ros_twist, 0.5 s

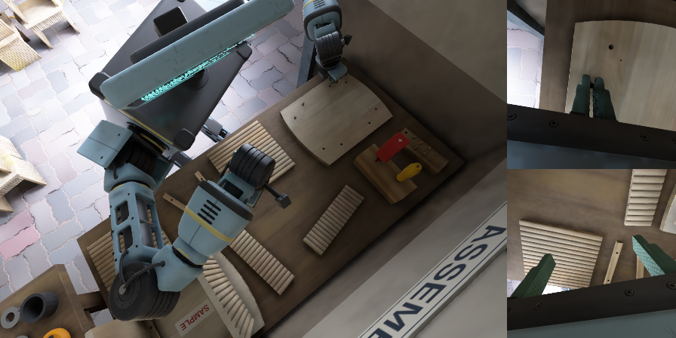R 403 -156 200, 0 0 -100, 0 -100 0, 110. L 431 397 62, 17 30 -94, 88 -48 1, 6. Base. Camera 512 -296 880, -21 27 -94, 88 47 -6

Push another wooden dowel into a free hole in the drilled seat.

right_twist: {linear: {x: 0.000, y: 0.000, z: 0.000}, angular: {x: 0.00, y: 0.00, z: 0.00}}
right_gripper: {position: 0.110}
left_twist: {linear: {x: 0.000, y: -0.003, z: -0.030}, angular: {x: 0.00, y: 0.00, z: 0.00}}
left_gripper: {position: 0.000}
cmd_vel: {linear: {x: 0.000, y: 0.000}, angular: {z: 0.000}}
